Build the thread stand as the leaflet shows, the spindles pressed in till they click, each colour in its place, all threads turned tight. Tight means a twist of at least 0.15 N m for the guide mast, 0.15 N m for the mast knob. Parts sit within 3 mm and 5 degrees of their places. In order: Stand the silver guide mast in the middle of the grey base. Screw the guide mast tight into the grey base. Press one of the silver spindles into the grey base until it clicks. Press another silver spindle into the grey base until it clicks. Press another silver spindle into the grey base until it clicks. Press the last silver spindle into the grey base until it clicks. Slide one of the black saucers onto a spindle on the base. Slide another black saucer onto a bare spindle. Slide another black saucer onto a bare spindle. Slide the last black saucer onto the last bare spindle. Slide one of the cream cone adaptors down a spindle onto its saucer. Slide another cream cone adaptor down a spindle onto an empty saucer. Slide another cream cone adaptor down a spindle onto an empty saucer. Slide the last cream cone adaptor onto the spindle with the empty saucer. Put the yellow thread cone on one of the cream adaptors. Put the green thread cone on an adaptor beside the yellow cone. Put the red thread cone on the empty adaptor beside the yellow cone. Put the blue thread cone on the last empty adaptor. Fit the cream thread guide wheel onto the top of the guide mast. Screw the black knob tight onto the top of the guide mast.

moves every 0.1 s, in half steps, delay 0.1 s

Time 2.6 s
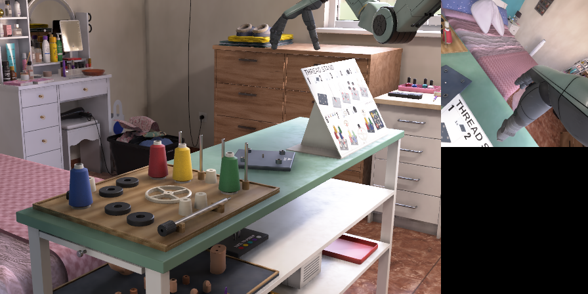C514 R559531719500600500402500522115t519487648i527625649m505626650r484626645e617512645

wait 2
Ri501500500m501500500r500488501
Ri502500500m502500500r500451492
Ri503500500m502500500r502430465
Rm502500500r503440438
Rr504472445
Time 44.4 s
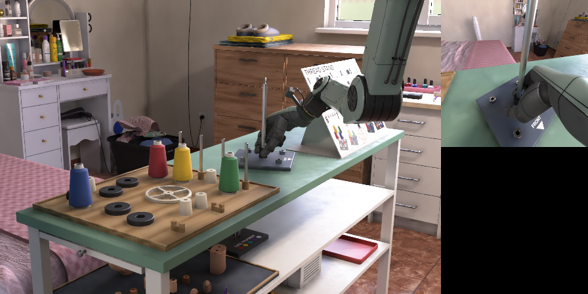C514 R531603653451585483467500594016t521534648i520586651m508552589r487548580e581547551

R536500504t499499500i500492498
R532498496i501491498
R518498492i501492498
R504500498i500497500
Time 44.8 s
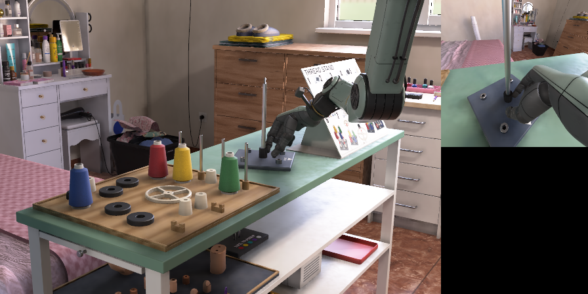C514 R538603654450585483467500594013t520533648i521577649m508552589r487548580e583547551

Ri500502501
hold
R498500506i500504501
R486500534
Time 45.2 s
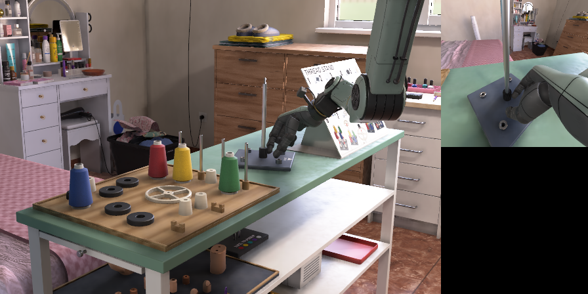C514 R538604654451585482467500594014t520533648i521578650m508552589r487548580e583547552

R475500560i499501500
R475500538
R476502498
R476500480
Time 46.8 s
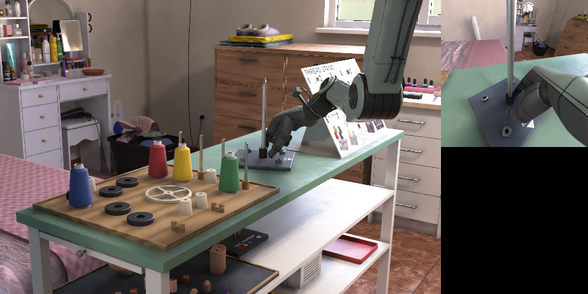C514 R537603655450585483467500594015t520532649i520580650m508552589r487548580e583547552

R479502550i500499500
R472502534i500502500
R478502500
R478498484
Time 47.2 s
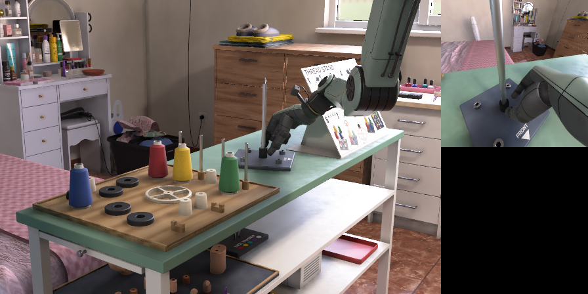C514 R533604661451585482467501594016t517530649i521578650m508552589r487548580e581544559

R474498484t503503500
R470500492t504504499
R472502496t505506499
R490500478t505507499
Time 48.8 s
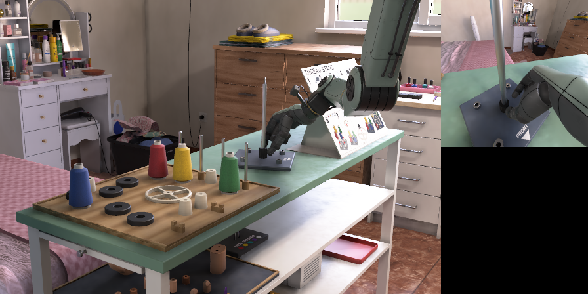C514 R533604661451585482467501594015t518531648i521579650m508552589r487548580e581544559

R474498484
R468500492t505502501
R470502496t506504501
R490500478t506506500
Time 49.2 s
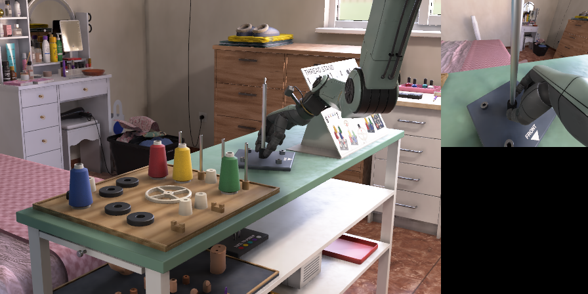C514 R528604658451585482467500594020t517527649i521580650m508552589r487548580e579544557

R511498458t504507499
R522498472t500502499
R522498500t498500500
R524500514t498499500
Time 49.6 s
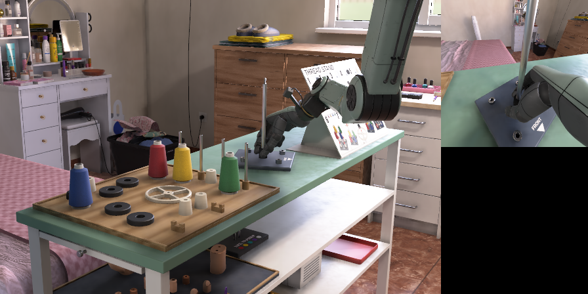C514 R530603653451585483467500594015t521534649i521584651m508552589r487548580e581547551

R528502512i499495499
R530500504t499499500i499494499
R524498498
R494500504i500494499
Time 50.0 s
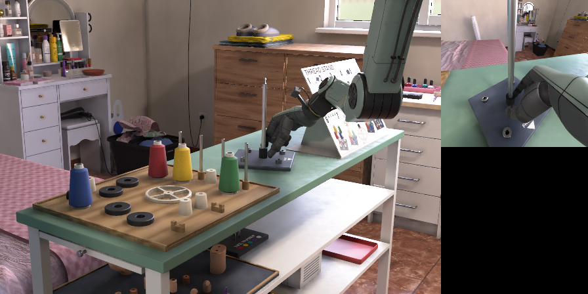C514 R536603655450585483467500594014t520533649i520580650m508552589r487548580e582547553

R466502512i500496499
R468500510
hold
Ri500501500
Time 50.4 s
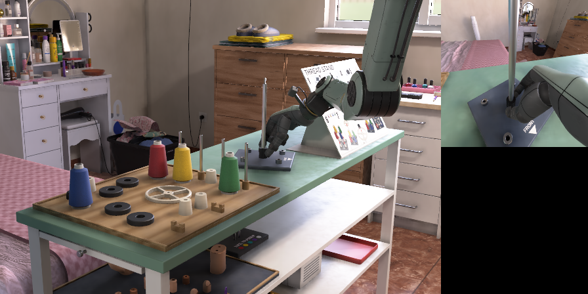C514 R531604657451585482467501594013t519532649i521577650m508552589r487548580e581546555

Ri500502501
R500500500
Ri500502500
R498502502t500504500i500496500
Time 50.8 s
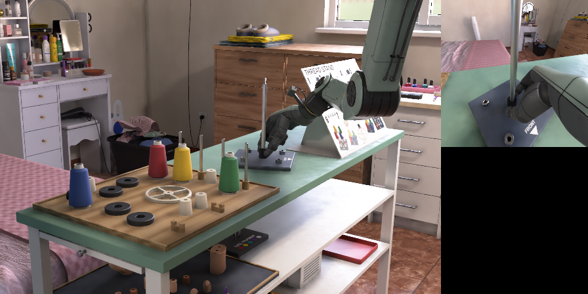C514 R531603657451585483467500594014t519532649i521579650m508552589r487548580e581546555

Rt500506500i500494500
R500500502t500506500i500495500
Rt500501500i501494500
Rt500508498i501492498
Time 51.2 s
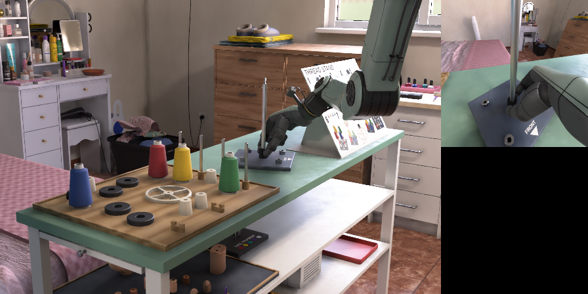C514 R531604657451585482467500594009t519535649i521575651m508552589r487548580e581545555

Rt502523492i503479492m500500497r500500497
Rt504536485i506468485m500500496r500500496
Rt505539483i507466483
R500498500500508500500m500500496r500500497
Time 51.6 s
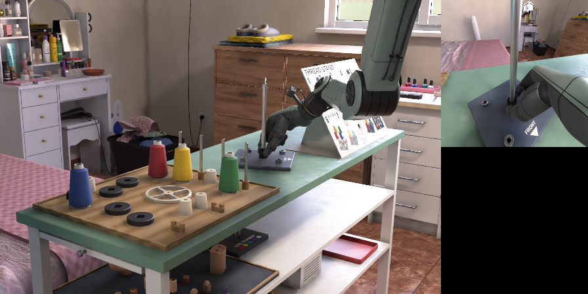C514 R531604657451585482467500594006t519537649i521572650m508553586r487548576e581545555

R500498498500522500500t505538484m500500496r500500497
R502500496502532500500m500500496r500500497
R500500496502534500500m500500496r500501497
R500500496500534500500i507466484m500500496r500501497
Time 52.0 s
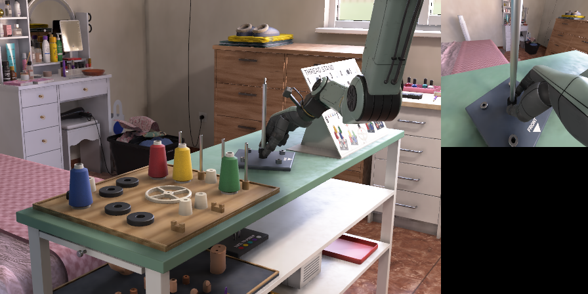C514 R531604657448585492484500599006t519537649i521572650m508553582r487548573e580549546

R500500498500536500500
R500500496500536500500m500500497r500501497
R500500496500534500500
R498500498500534500500m500501498r500501498
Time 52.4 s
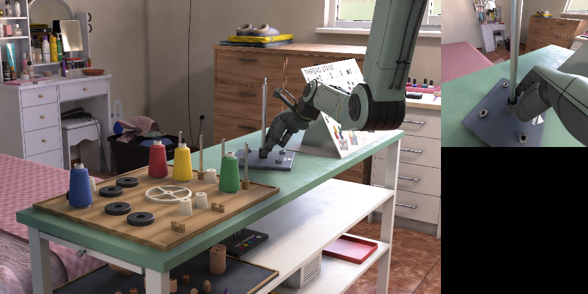C514 R531604656448585505511501599006t519537649i521572650m508553578r487550569e579551538

R498500498500534500500
R498500496500534498500m500501499r500501499
R498500498500534498500
R498500498502526500500
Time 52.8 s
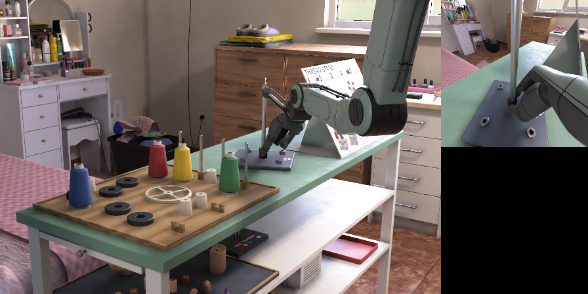C514 R531604656451585518537501593007t517538648i521573650m508554576r487551568e578552534

R500500500502512500500
Rt510537484i507465483
hold
hold
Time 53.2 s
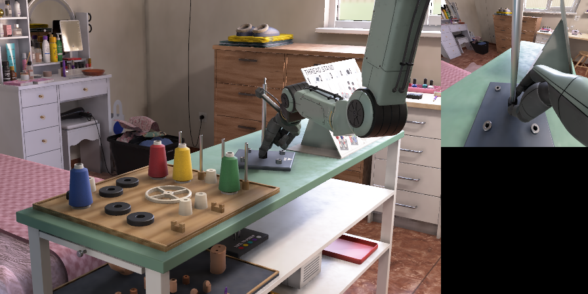C514 R531604656453585523544500590006t516538648i521573650m508554576r487551568e578552533

R500498502t505519494i503481493
Rt499500500i499500500
Rt500499500
Ri500501500
R502502502500486500500t501501500
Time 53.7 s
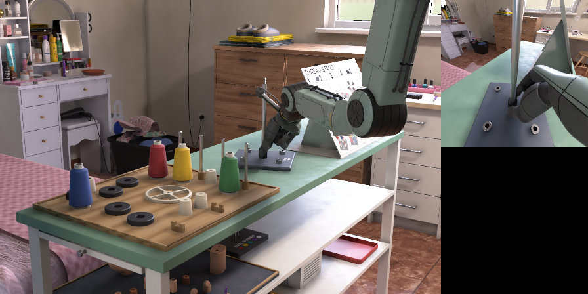C514 R531603656453585523544500590010t515535648i521574651m508554576r487551568e577552533

R502502504500470500500t501500500i500501500
R502502504500464500500t501497499i500505499m500500501r500500501
R502500504500464500500t502494499i499508499m500501504r500498506
R502500504500464500500t503494500i499506500m500499508r500499506
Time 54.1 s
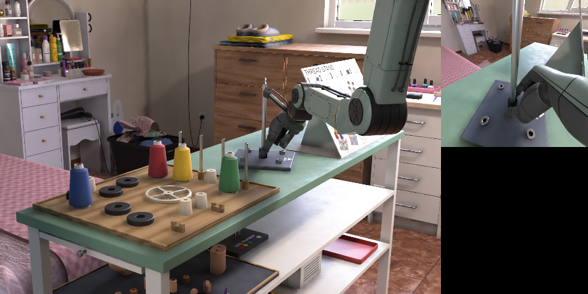C514 R531604657449585511520500598015t517532648i521579650m508554577r487551569e579551537

R502500504500466500500t502497501m500496507r500499507
R500500502500480500500t502500501m500499507r500499506
R500500500t501502500m500500506r500499505
Rr500499503
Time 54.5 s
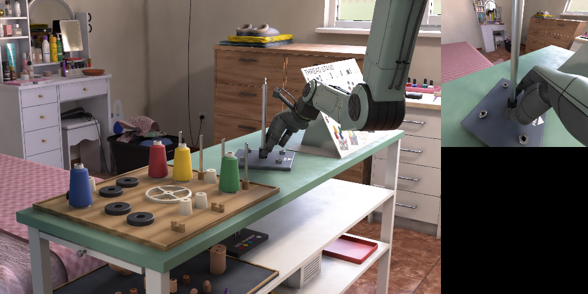C514 R531604657448585502505500600019t519529649i520582650m508552586r487549578e579550541

Rt500501500
Rt500501500i500497500m500500502r500500501
R500498498t500504500i501494500
R502498496t500504500
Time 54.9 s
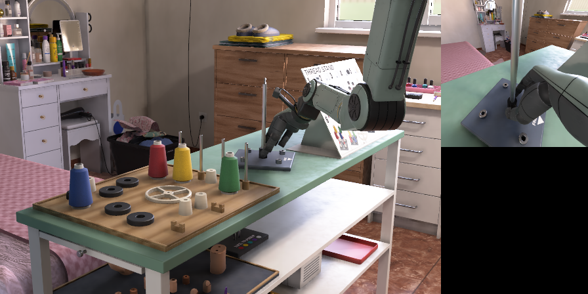C514 R531604657448585502505500600015t520531648i520580650m508552590r487549579e579550540

Rt500504500i501494500
Rt500504500i500494500
Ri500494500
Rt500500499i500497499
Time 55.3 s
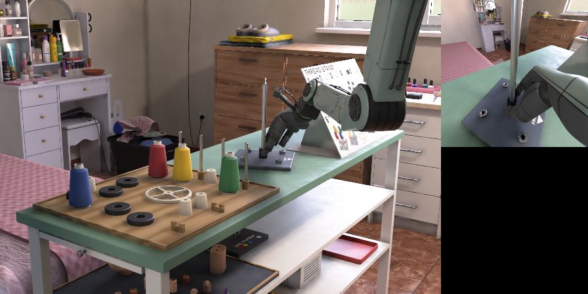C514 R532603656448585503505500600010t520535649i521574651m508552590r487549580e580550540

Rt501513496i503485495m500500498r500500498
R498500500500502500500t503527490i505472488m500499496r500500496
R498500498500514500500t504536486i507464483
R500498494500528500500m500500496r500500496
R500498494500536500500m500500496r500500497
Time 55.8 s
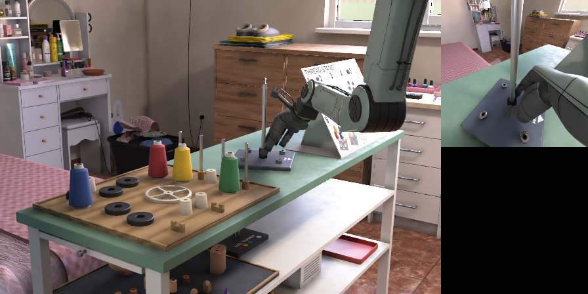C514 R531604656448585508516500599006t519537648i521573650m508552586r487549575e579551537

R498498496500536500500m500500496r500500497
R500500494500536500500m500500496r500501497
R500500496500534500500
R500500498502520500500t510532487i507464483m500500496r500501497
